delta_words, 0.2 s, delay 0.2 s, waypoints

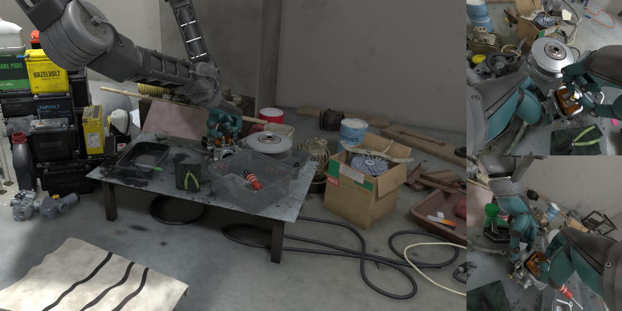R -14 538 1139, -1 100 0, 81 0 59, 4, tips 17 33 106, 18 61 108, 6 43 74, -10 40 66. L -30 580 1190, -25 66 -71, -88 -46 -11, 18, tips 16 -23 125, 16 -68 125, 6 -44 69, -10 -41 61. Base. Camera 639, 1 46 89, 100 -2 0

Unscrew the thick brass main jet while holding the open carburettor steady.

R left 1 down 1 near 1 cw 21 tipright 1 open 1t500500500i500500500m500500500r500500499 L left 1 down 1 away 1 tipaway 0 close 15t499495499i500504499m500500500r500500501 B500500500
